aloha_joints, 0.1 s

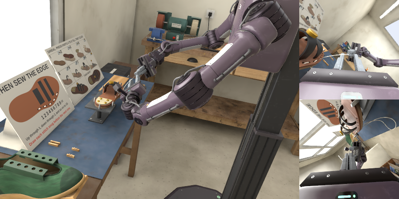R joints 23 45 -44 86 -36 32 -28, 510 -69 203, 26 95 -18, -58 0 -82, 1. L joints 40 31 -92 65 34 54 -68, 508 -13 192, 21 -95 22, -71 0 71, 29. Torso joints 862. Base. Camera 269 1064 646, 13 -89 -44, -97 -21 14
[0.700, 0.542, -1.603, 1.129, 0.591, 0.938, -1.188, 0.27, 0.393, 0.788, -0.770, 1.509, -0.625, 0.562, -0.488, 0.01, 0.862, 0.000, 0.000, 0.000]

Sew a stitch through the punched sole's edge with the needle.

[0.706, 0.542, -1.602, 1.130, 0.588, 0.935, -1.187, 0.27, 0.392, 0.789, -0.770, 1.513, -0.624, 0.561, -0.488, 0.00, 0.862, 0.000, 0.000, 0.000]
